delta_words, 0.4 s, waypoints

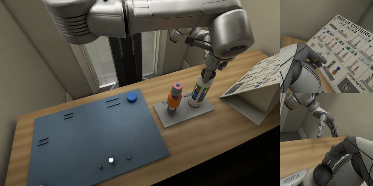R 242 387 388, 0 100 -1, 58 0 81, 53, tips 13 16 134, 25 85 135, 7 86 135, -11 44 71. L 376 467 602, 23 46 -86, -96 0 -26, 104, tips 9 10 133, 25 -112 135, 6 -113 135, -11 -113 131. Base. Camera 600, -3 79 61, 100 3 0

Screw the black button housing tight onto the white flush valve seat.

R right 2 away 2 tipaway 1 ccw 45 open 1t500500500i500500500m500501500r500500499 L right 0 tipaway 0i500500500m500500500 B500500500
